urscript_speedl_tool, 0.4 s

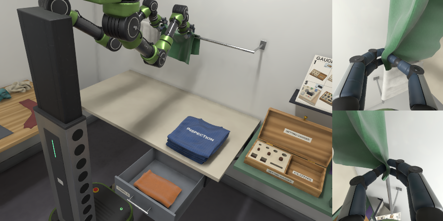R 207 450 1716, 52 40 76, 23 -92 33, 1, tips 0 -11 144, 12 7 146, -12 8 146. L 23 452 1844, 52 40 75, -23 92 -33, 2, tips 0 8 143, 12 -12 146, -12 -10 146. Base. Camera 1854, 4 53 84, 100 -8 0

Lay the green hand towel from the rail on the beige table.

speedl(in_tool([-0.004, -0.005, -0.123, -0.40, 0.00, 0.00]), a=5) # right
rq_move(255) # right
set_thumb([0.000, 0.000, 0.000]) # right
set_index([0.000, 0.000, 0.000]) # right
set_middle([0.000, 0.000, 0.000]) # right
speedl(in_tool([0.001, 0.005, -0.126, 0.40, 0.01, 0.00]), a=5) # left
rq_move(254) # left
set_thumb([0.000, 0.000, 0.000]) # left
set_index([0.000, 0.004, -0.002]) # left
set_middle([0.000, 0.000, 0.000]) # left
set_base([0.000, 0.000, 0.000])
